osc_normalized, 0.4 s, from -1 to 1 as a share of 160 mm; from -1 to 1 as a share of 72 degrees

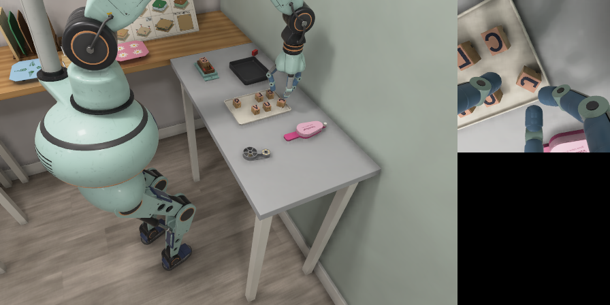R 454 -264 867, 0 0 -100, 26 -97 0, 31, tips 0 -43 147, 12 7 147, -11 7 147. Base. Camera -283 -737 1469, 48 49 -73, 71 -70 1

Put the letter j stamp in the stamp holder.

[-0.001, -0.040, -0.015, 0.002, 0.002, -0.006, 0.56, 0.000, 0.000, 0.000, 0.000, 0.000, 0.000, 0.000, 0.000, 0.000, 0.000, 0.000, 0.000]
